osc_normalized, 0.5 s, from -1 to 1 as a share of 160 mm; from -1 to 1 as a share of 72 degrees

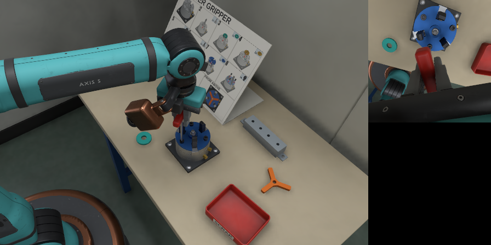R 550 -33 180, 0 0 -100, 66 -75 0, 17. Camera 324 -507 840, 27 55 -79, 90 -44 0

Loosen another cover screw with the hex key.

[-0.001, -0.004, -0.028, -0.001, 0.001, 0.339, 0.99]
